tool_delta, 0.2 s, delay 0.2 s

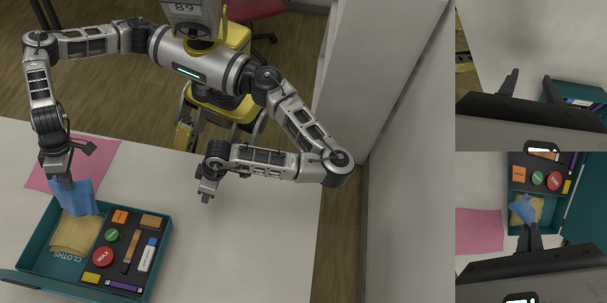R -421 891 511, -3 96 -26, 15 -25 -96, 3. L -60 1000 552, -17 98 5, -26 0 -96, 50. Base. Camera 1132, 0 82 57, 100 0 0

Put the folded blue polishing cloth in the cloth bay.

R473526511493497523498 L500500500 B500500500
